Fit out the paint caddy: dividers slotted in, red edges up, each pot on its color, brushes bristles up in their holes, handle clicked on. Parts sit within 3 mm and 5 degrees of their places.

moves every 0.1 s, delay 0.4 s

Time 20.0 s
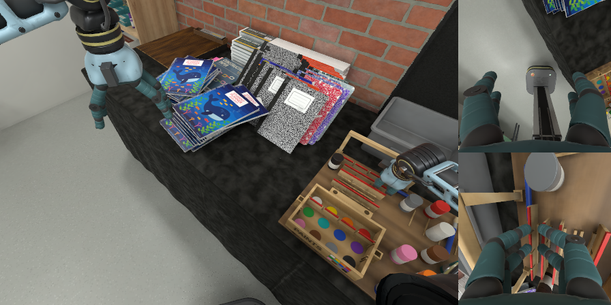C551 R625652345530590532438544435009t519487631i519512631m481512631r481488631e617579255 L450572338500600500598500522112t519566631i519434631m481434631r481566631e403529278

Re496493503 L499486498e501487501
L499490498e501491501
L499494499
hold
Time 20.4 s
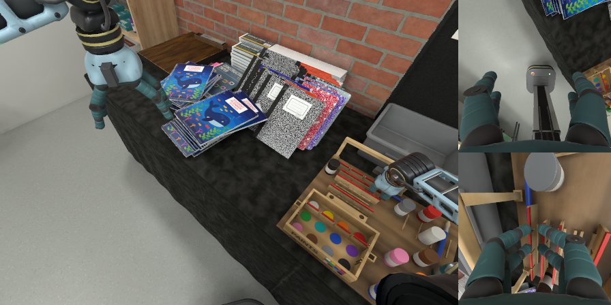C551 R625660345530590532438544435009t519487631i519512631m481512631r481488631e615583256 L450573338500600500598500522112t519566631i519434631m481434631r481566631e403529278

hold
hold
R503501503 L499499498
R507505507
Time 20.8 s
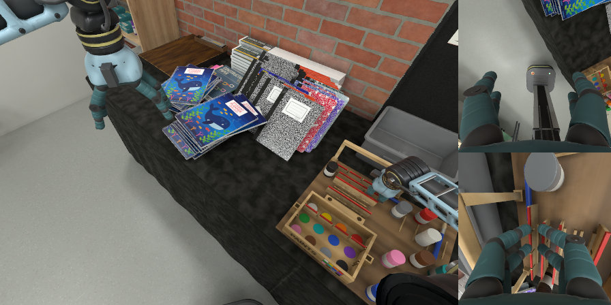C551 R625662345530590532438544435009t519487631i519512631m481512631r481488631e615584256 L450572338500600500598500522112t519566631i519434631m481434631r481566631e403529278

R508507509499500501500
R507508508498500502500
R506508506496500504500
R505508504493500506500
R503507502492500508500
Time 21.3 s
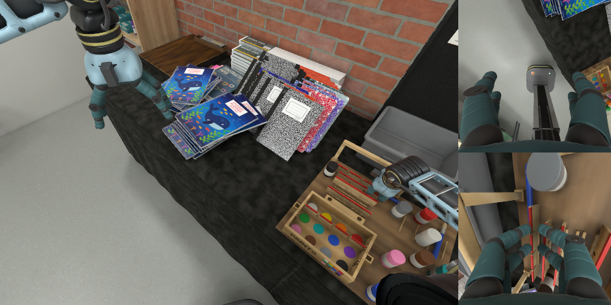C551 R627663347530590532438544435009t519487631i519512631m481512631r481488631e614585259 L450572338500600500598500522112t519566631i519434631m481434631r481566631e403529278

R502507501492500508500
R501506500494500505500i500503501m500502501
Ri500504502m500503502
R500504499m500504502
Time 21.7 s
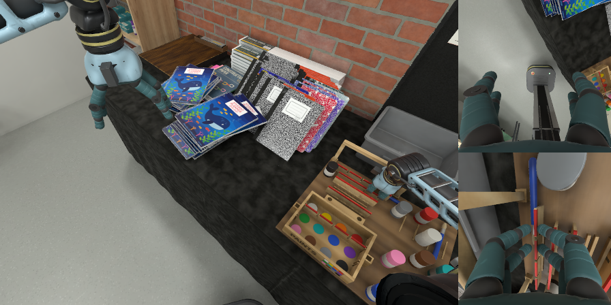C551 R629666350525593526436536432008t519487631i519511630m481511630r481488631e612587264 L450572338500600500598500522112t519566631i519434631m481434631r481566631e403529278

Ri500505502m500505502
Ri500505502
Ri500506502m500505502
Rt500505500i500499502m500499502r500505500
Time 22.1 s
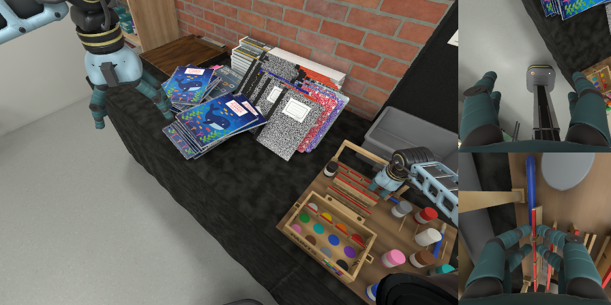C551 R630667350519596520434527430007t519487631i519510630m481510630r481488631e611588268 L451572338500600500598500522112t519566631i519434631m481434631r481566631e404529279

Ri500498501m500497501
Rt500505500i500497501m500496501r500505500
Rt500503498i500496498m500496498r500506497
Rt500511494i500484492m500484492r500518491
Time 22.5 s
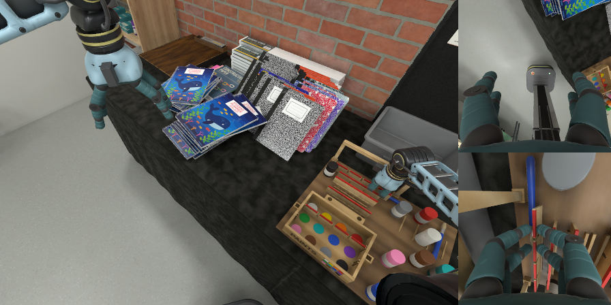C551 R630667350519596520434527430007t519487631i519510630m481510630r481488631e611588268 L451572338500600500598500522112t519566631i519434631m481434631r481566631e404529279

Rt500518490i500475484m500474484r500528483
R500501498502500499500t500520489i500473483m500472482r500530481
R499496497506500494500
R498490496511500489500m500474483
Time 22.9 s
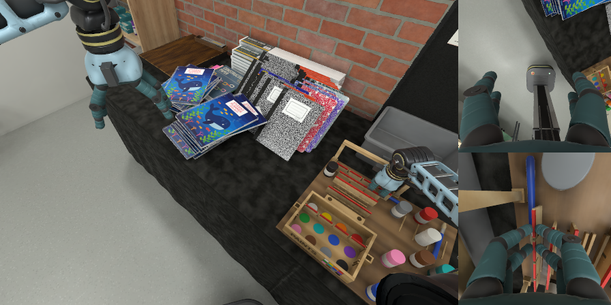C551 R630667350519596520434527430001t519490631i519507631m481508631r481491631e611588268 L451572338500600500598500522112t519566631i519434631m481434631r481566631e404529279

R497485495515500486500
R496481496516500486500
R496470497513500489500
R494461495508500493500
